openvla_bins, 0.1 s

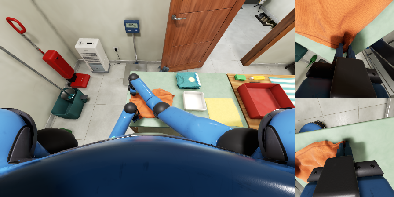R -131 -42 904, -14 45 88, 0 -89 45, 6. L -104 163 801, 0 46 89, 54 75 -38, 16. Base. Head 0 63. Camera 1624, 0 -45 -89

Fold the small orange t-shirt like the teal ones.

128 128 128 128 128 128 21 128 128 128 128 128 128 23 128 128 128 128 128
